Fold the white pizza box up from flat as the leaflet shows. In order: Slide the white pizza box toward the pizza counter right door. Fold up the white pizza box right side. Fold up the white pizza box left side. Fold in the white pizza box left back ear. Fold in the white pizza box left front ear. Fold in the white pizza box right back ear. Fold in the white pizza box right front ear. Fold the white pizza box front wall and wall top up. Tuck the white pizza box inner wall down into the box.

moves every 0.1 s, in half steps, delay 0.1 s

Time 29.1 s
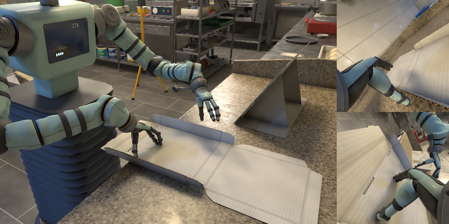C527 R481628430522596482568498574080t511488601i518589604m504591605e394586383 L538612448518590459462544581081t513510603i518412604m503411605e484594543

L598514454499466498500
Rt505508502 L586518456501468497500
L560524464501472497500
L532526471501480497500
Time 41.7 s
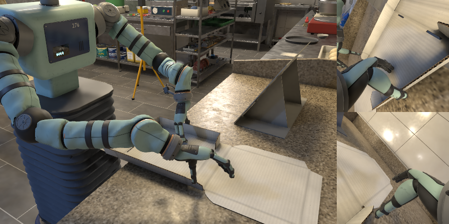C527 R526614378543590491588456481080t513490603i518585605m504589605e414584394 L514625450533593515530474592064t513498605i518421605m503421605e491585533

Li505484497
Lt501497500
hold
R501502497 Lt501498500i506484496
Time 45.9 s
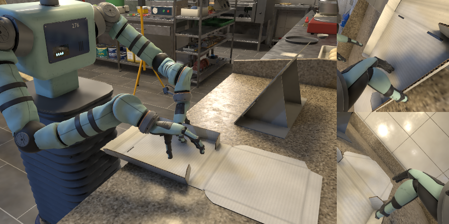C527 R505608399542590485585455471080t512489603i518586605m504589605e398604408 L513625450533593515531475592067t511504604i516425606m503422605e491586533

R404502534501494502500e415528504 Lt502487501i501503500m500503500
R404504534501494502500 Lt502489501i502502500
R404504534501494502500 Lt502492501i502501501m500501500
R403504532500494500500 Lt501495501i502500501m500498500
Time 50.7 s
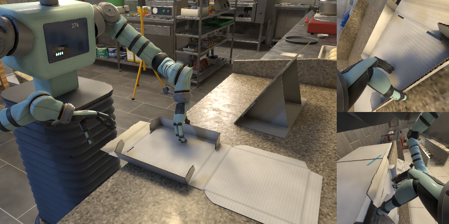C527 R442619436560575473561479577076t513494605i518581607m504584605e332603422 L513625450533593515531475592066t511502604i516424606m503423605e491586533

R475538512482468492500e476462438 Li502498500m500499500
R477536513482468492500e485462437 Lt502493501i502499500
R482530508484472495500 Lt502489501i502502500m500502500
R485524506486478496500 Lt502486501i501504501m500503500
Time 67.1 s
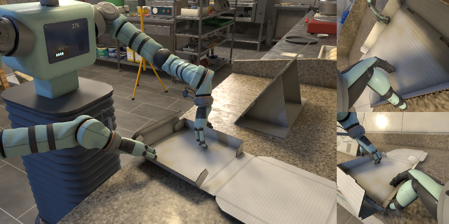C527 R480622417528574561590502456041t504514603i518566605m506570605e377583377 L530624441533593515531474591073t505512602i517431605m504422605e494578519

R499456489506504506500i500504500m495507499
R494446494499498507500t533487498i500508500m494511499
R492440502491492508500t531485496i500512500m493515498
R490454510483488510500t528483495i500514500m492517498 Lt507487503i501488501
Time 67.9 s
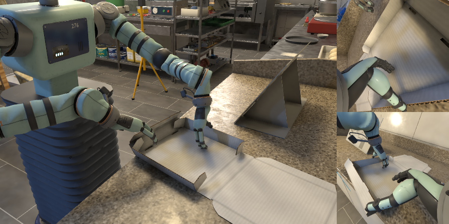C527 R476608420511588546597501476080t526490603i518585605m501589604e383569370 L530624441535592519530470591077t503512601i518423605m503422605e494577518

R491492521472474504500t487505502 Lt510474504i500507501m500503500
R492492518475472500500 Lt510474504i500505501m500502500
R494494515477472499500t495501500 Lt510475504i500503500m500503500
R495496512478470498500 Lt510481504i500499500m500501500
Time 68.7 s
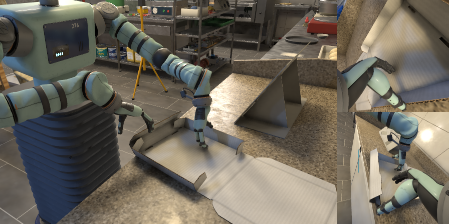C527 R472606425502599514598495520077t513494604i518585605m503585605e390563369 L530624441536591520529469590074t503512601i517428606m503422605e494577518

Lt516480503i501488498
Lt517478503i501487498
R502498499500500500500 L502500499500500500500t518476502i501488498
Lt519474501
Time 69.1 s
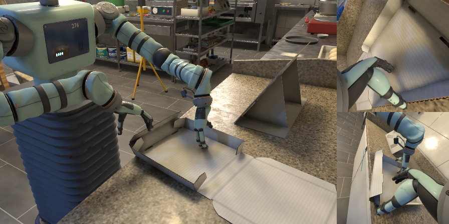C527 R472606425502599511596495526077t513494604i518585605m503585605e391562369 L530623441537591521529467590076t508507603i518416604m503421605e494576517

Lt516477499i500501500
Lt514479499i500506501
L498516504i500506501
Li500504501
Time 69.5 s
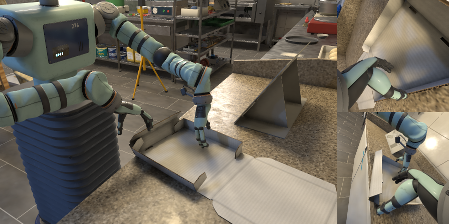C527 R472606425503599511596495526077t513494604i518585605m503585605e391562369 L530622441537590522529466590066t513498604i518419605m503421605e494576517

R500500500496492498500 Lt512485499
R498502501492480493500
R498502504489474493500 Lt511486499
R498500505489472493500
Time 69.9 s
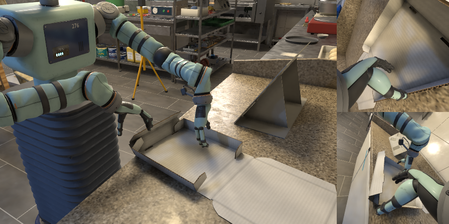C527 R472607425505600506592493538077t513494604i518585605m503585605e390562368 L530622441537590522529466590066t513499604i518421605m503421605e494576517

R499500503488470491500 Lt511486500
R498500501487468489500
R498500501487466489500 Lt511486500
R498502501487466489500
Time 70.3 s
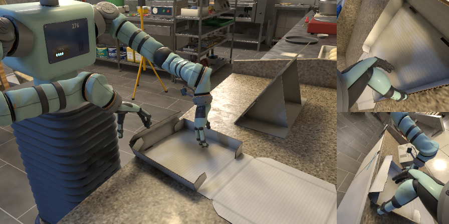C527 R471607426512599499580491560077t513494604i518585605m503585605e390560368 L530622440537590522529466590067t513501604i518421605m503421605e494576517

R497502502487468489500
R497502502489468488500
R497504502488468486500
R497504502488468486500
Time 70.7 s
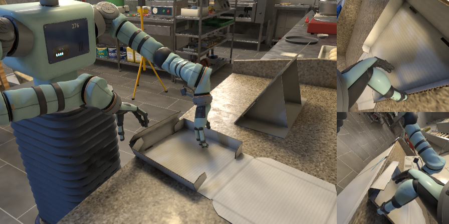C527 R471608426523597493562491578077t513494604i518585605m503584605e390559367 L530622440537590522529466590068t513501604i518421605m503421605e494576517

R495506503488468486500 Lt511484501
R495508503487468485500
R493510504487468482500
R491512505489470481500
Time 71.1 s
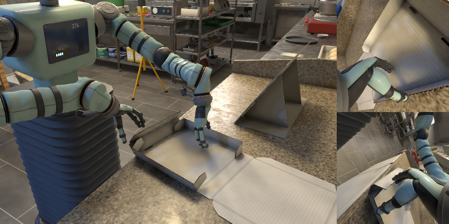C527 R470610426537593491540493592077t513494604i518585605m503584605e388559367 L530622440537590522529467590069t513503604i518421605m503421605e494576517

R488518507492472477500
R485524511494476473500 Lt512482501
R487532510496478472500 Lt512481501
R492538507499476470500
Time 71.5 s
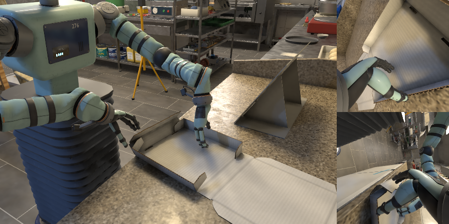C527 R468615428555583496520492598077t513494604i518585605m503584605e382563367 L530622440537590522529467590069t513503604i518421605m503421605e494576517

R499538503504480475500 Lt511480501
R506534499505484481500
R508522498504490486500
R504508500
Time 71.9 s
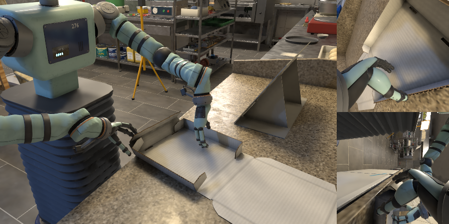C527 R469622428567574506506487599077t513494604i518585605m503584605e379569369 L530622440537590522529466590069t513502604i518421605m503421605e494576517

Lt512480501
Lt512479501
hold
hold
L500518504505498502500
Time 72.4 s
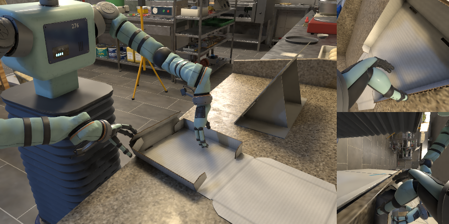C527 R469622428567574506506487599077t513494604i518585605m503584605e379570370 L530622440537590522529466590068t513502604i518421605m503421605e494576517

R504498502500502500500 L500522504515498498500
R509498508502514499500 L500522504517500497500
R517498518503524498500 L500520504514500497500t511480501
R523494517505522497500 L500520509509498500500
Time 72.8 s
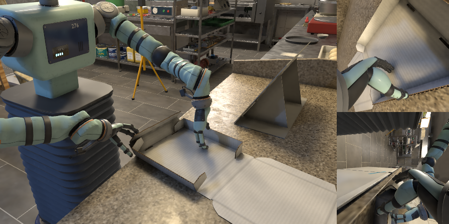C527 R470622429568573500515486598078t513494604i518585605m504586605e380570370 L530623440540585533528454584063t516497605i517422605m503421605e493573511

R527494510508518498500 L504520511503498501500t507484500
R526494506508518498500 Lt494508499i502497500
R525494504505518497500m500498501 Lt490515499i503496500
R524496502504518500500 Lt491515499
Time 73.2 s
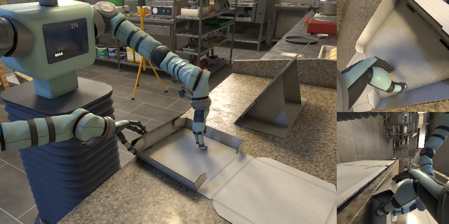C527 R475621431569572495528480594080t514493604i518585605m504586605e378579375 L529623440539586532528455585056t518491605i515423605m503421605e493573511

R524496498504518502500t498502501m499497501 Lt495509499i503495500
R520498495504516507500t497503501 Li504495500
R519500496503514510500t497504501m499497501
R512500498502508508500t498503501i500498501 L506518510i505494500
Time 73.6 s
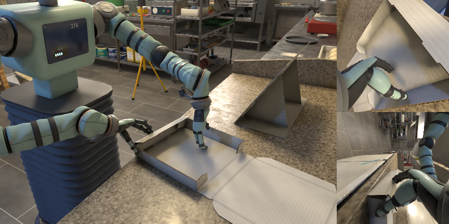C527 R478620430566575490539477589080t513492604i518585605m503585605e378586379 L530623440539586532528456585065t513500605i515423605m503421605e493573511

Rt499507501i500495501m500497500
Rt499507502 Li505494500
Li506494499
Ri499496500 Li506493499
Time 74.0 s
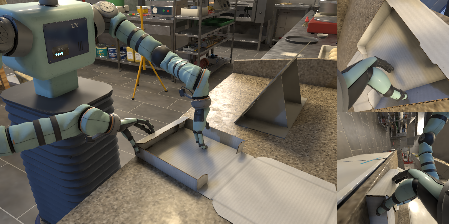C527 R479620430565576490540477589076t513495605i518583606m503584605e379586379 L530623440539586532528456585066t513500605i516423606m503421605e493573511

Rt500505501m500497500 Li507493499
Ri499495501 L506518510510504497500t500504500i507488499m500496500
Rm500496501 L509514511512512498500t500510499i507485498m500490500
Rt500506501 L510514513514520497500i507483496m500490500
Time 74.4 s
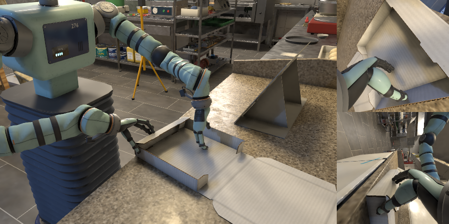C527 R479620430565576490540477589075t513495605i518583606m503584605e379586379 L530623440541585532531454583073t513505604i517421607m503417605e493572510

Rt500504501i500496501 L511516512511524496500t500506499i508480492
Rt500503501i500497500m501498500 L511516512508524498500i508481492
Rt500502500i500498500 L511516512504522500500i508482491
Rt500502500i500499500 L509516511503522501500i508483492
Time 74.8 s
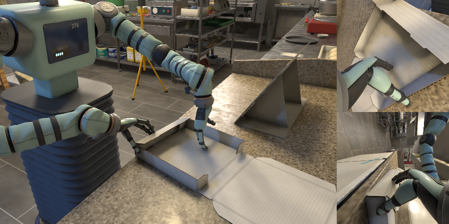C527 R479620430565576490540477589075t513494605i518582605m503583605e379586379 L533622441547585525544453576081t513510603i517413605m503411605e494572511

Rt500501500 L509516511501518502500i508485492
L509518511496514505500i509486492
L508520514489508509500
L503522514485500513500i509489494
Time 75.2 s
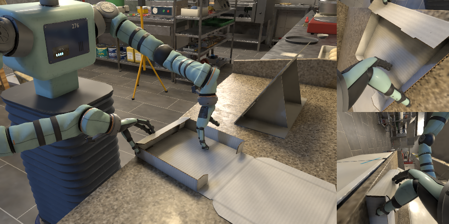C527 R479620430565576490540477589077t514493604i518583605m503583605e379586379 L535623442544589514554462575081t513511603i518407603m503410605e495573515

Ri500499500m500499500 L499524514481494515500i509491495
Rt499502500 L498522513482486513500i508494496
L493518513489476509500i505498498
L488514511496468505500i503500499
